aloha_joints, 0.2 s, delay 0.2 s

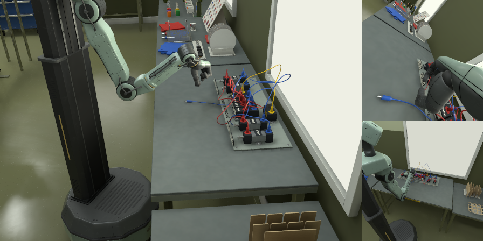R joints -21 12 116 39 -99 -54, 480 297 105, 12 12 -98, 2 99 13, 10, tips 22 36 128, 23 78 131, 8 52 90, -13 49 80. Torso joints 635. Base. Camera 1142 -1300 906, -38 77 -51, 91 42 -4
[-0.358, 0.212, 2.016, 0.672, -1.733, -0.941, 0.09, 0.022, 0.036, 0.128, 0.023, 0.078, 0.131, 0.008, 0.052, 0.090, -0.013, 0.049, 0.080, 0.635, 0.000, 0.000, 0.000]

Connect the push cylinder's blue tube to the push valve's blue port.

[-0.289, 0.312, 1.677, 0.776, -1.959, -0.928, 0.09, 0.022, 0.035, 0.129, 0.023, 0.078, 0.131, 0.008, 0.052, 0.089, -0.013, 0.049, 0.080, 0.635, 0.000, 0.000, 0.000]
